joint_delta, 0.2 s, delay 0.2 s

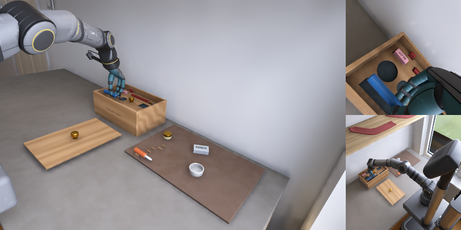R joints -7 66 30 47 -40 57 32, 621 198 120, -31 -4 -95, 95 4 -31, 10, tips 12 27 105, 17 50 105, 4 50 105. Torso joints 573. Base. Camera 126 -512 472, 70 55 -46, 65 -76 9

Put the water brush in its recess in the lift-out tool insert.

R495523492496495480499490t500512496i500493498m500495498 B500500500
